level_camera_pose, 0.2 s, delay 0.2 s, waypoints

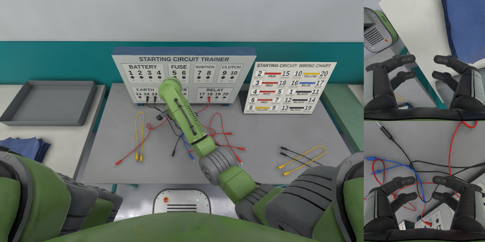R -24 661 383, 6 100 6, -61 -1 79, 30, tips 18 -23 131, 18 23 131, -18 23 131, -18 -23 130. L -641 622 145, 4 100 6, -89 1 45, 33, tips 19 24 131, 18 -24 131, -18 -24 131, -18 24 131. Base. Head 0 60. Camera 1597, 0 87 50, 100 0 0
R494665346506600506439499579030t500500500i500500500m500500500r500500500 L340655286504600506411501545033t500500500i500500500m500500500r500500500 B500500500 E500500

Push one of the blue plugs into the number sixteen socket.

R497667339508600503470500595032t500499500i500501500m500501500r500499500 L340655286504600507410500544032 E503498
